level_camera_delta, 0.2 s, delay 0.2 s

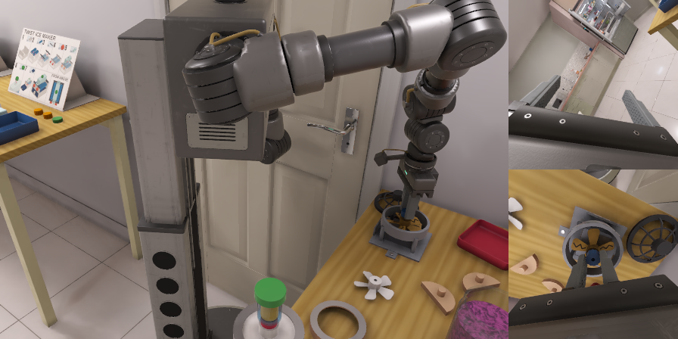R 379 589 815, 1 100 0, 0 0 100, 24. L -356 468 1151, -90 2 -43, -13 94 31, 110. Base. Camera 679, 1 51 86, 100 -1 0

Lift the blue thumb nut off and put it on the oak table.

R494484498500516500477 L500500499 B500500500
